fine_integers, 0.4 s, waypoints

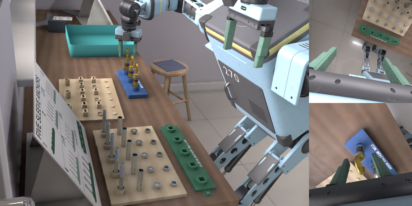R 351 -509 117, 0 0 -100, -82 57 0, 54. L 368 278 419, 0 0 -100, 0 -100 0, 110. Base. Camera 907 907 689, -40 -79 -47, -91 41 9
35098,-50851,11657,14503,-27818,1,5384,36756,27818,41876,-31413,-24,-11,11000,0,0,0

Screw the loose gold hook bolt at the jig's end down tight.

35119,-50858,11597,1858,-31343,-15,0,36757,27813,41873,-31411,-30,-7,11000,-10,-2,0
